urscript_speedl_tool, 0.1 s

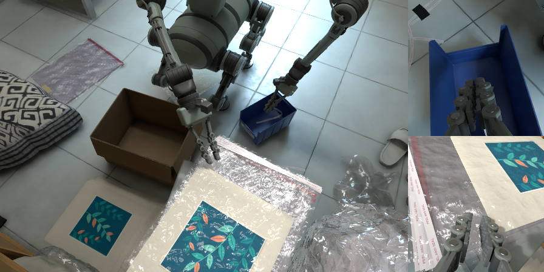R 21 730 369, 37 63 -68, -88 0 -47, 14. L 305 1083 796, -47 82 -33, -57 0 82, 1. Camera 1227, 0 86 51, 100 0 0

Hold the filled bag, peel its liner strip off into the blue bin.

speedl(in_tool([0.000, 0.000, 0.000, 0.00, 0.00, 0.00]), a=5) # right
rq_move(223) # right
speedl(in_tool([0.000, 0.000, 0.000, 0.00, 0.00, 0.00]), a=5) # left
rq_move(168) # left
